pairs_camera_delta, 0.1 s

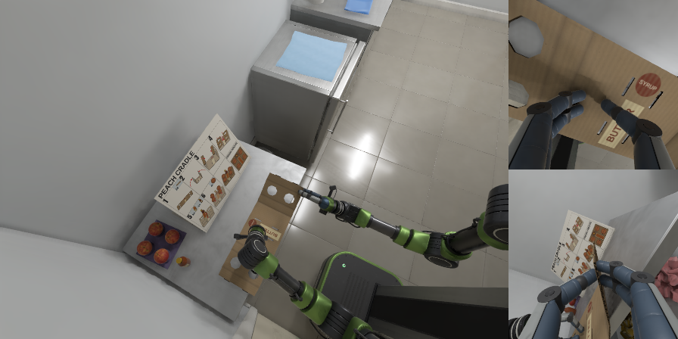R 202 98 1014, -89 -40 24, 25 1 97, 0, tips 0 -1 141, 12 12 145, -12 15 145. L 13 303 983, 4 43 90, 13 -90 42, 22, tips 0 20 146, 12 -19 147, -12 -21 147. Base. Camera 1036, -4 -44 -90

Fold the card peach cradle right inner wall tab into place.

R: position x=+0 y=+0 z=+0 rotation rx=+0.0 ry=-0.1 rz=+0.0 thumb thumb_x=+0 thumb_y=+19 thumb_z=-12 index index_x=+0 index_y=-17 index_z=-8 middle middle_x=+0 middle_y=-20 middle_z=-8 | L: position x=+0 y=+5 z=+7 rotation rx=-0.3 ry=+0.1 rz=-0.1 grip=+5 thumb thumb_x=+0 thumb_y=+4 thumb_z=+2 index index_x=+0 index_y=-1 index_z=+1 middle middle_x=+0 middle_y=+0 middle_z=+1 | base forward=+0 left=+0 turn_left=+0.0
